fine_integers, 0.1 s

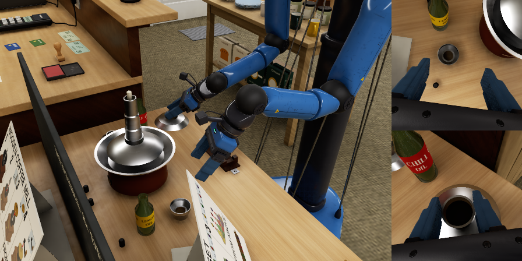R 442 -320 45, 59 -52 -61, -67 -75 0, 48. L 621 117 165, 48 -26 -84, -47 -88 0, 80. Base. Camera 1050 693 769, -48 -67 -57, -81 58 1
44207,-32033,4533,24032,-9168,11757,4845,62099,11663,16484,28008,-6971,8258,7997,0,0,0

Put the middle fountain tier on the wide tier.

44202,-31956,5146,24025,-9166,11768,3851,62077,11674,16490,28005,-6969,8260,7997,21,12,1
